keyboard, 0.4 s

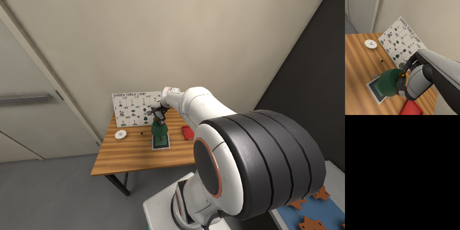R -91 553 538, 1 100 0, -53 1 85, 10, tips 25 43 155, 25 85 157, 9 64 89, -14 61 79, -31 59 72. Camera 797, 0 68 73, 100 0 0

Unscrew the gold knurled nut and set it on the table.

> a1 r1 w2 q21 x10
